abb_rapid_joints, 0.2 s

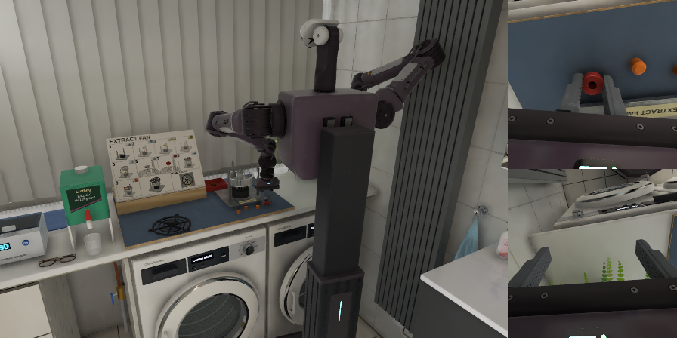R joints -5 132 3 129 -58 30 135, 366 -343 315, 0 0 -100, -9 100 0, 110. L joints 79 18 -114 86 -62 -9 156, 443 63 28, 0 0 -100, 3 100 0, 25. Torso joints 901. Base. Camera -956 533 739, 90 -26 -34, -28 -96 0
T_ROB_R: MoveAbsJ [-5.3,132.4,2.9,128.6,-58.0,29.5,134.9], vmax, fine, tool0;
T_ROB_R: g_MoveTo 110.0;
T_ROB_L: MoveAbsJ [78.6,18.2,-113.5,85.6,-62.3,-9.1,156.0], vmax, fine, tool0;
T_ROB_L: g_MoveTo 24.8;
Set_torso [901.4];
Set_base [0.0,0.0,0.0];

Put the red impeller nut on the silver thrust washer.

T_ROB_R: MoveAbsJ [-5.3,132.4,3.0,128.6,-58.0,29.5,135.0], vmax, fine, tool0;
T_ROB_L: MoveAbsJ [80.9,20.4,-111.5,88.8,-64.8,-8.3,157.2], vmax, fine, tool0;
T_ROB_L: g_MoveTo 0.0;
Set_base [0.2,-0.1,0.0];
